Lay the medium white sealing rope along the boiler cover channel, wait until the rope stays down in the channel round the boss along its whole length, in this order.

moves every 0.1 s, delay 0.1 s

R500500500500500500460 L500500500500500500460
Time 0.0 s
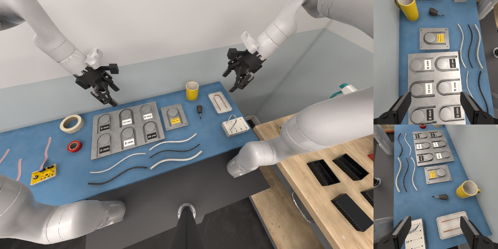C559 R545597359452588498489496599085e573514284 L427603343527596504526497403085e408517262

R498503498500499501460 L502503498500500499460
R495508495499497502460 L504507493501500497460
R490517489499494504500 L508513486502501493500
R484526483498490507500 L512521479504502489500
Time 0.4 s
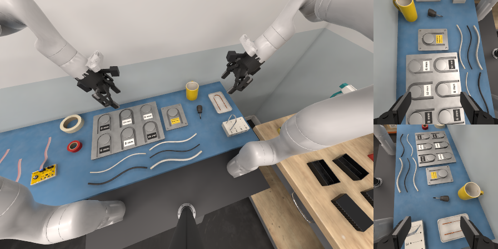C559 R542601357449586495484496599079e573514285 L429607340532595505525497403077e408516259

R481532480497488509460 L515527474504502487460
R480534479497488509460 L516529472504501486460
R481535479497488509471 L516530472504502486474
R481534480496488509500 L515529473504502487500e487500494
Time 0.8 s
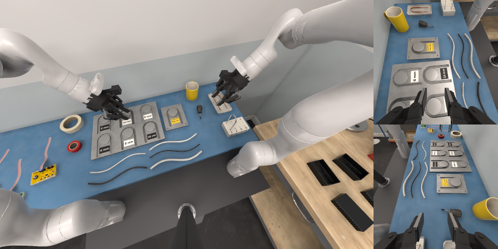C559 R534617347441578480466498594045e572514296 L437620328551586509521498402022e407515252

R481534481496488508500 L515530474503501487500e479502499
R481534480496488508500 L515531473503502486500e473504506
R482535481495489507500 L515531474503502486500e465508512
R482535482495489507500 L515533474503502487500e451514518
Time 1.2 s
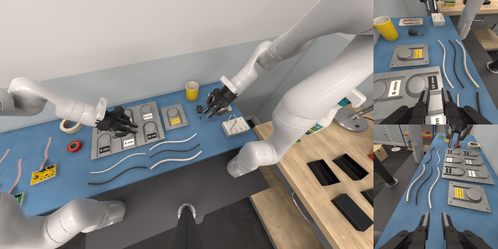C559 R526630340437569466451498587022e571516311 L443632319565575511518499402023e400516253

R482535482495489507500 L514534475503502487500e435523523
R484534484495491505500 L513531477503501488500e429532524
R486530487496492504500 L511527480502501490500e431538523
R491520490497495503500 L508520486501501494500e447534516
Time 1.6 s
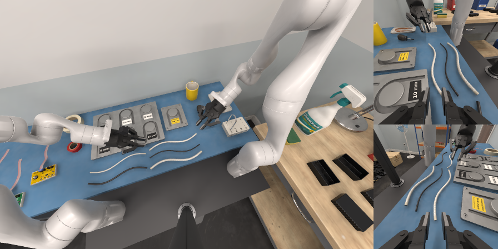C559 R519646332438560450438500578022e567525336 L449646308578562512515500401023e373526263

R495512495498497502500 L504512492501500496500e466524509
R498505498 L502505496e485512503
L500502500500500500500e496503500
L500500499e501499500
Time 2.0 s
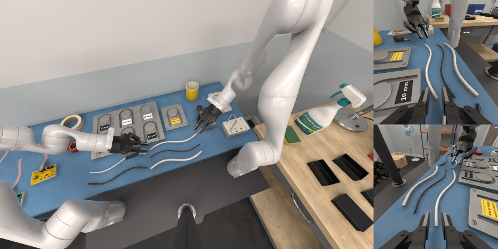C559 R516650330438557446434500575022e565531346 L451651305581557512515500401023e356537268

Le501499500
hold
hold
R498506499500499500500 L503506501
R497512498500498500500 L506512502
